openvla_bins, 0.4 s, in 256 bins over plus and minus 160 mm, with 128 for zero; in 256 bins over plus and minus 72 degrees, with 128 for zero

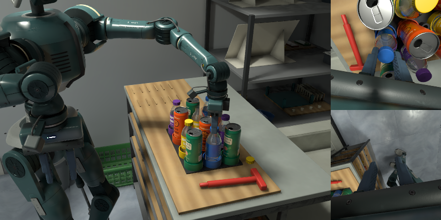R -216 134 681, 2 89 46, -97 13 -20, 36. L 174 62 1155, 2 89 46, 21 -46 86, 30. Base. Camera 763, -2 -89 -46

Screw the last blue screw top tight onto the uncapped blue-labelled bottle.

128 128 128 128 128 128 84 128 135 133 129 163 147 2 128 128 128
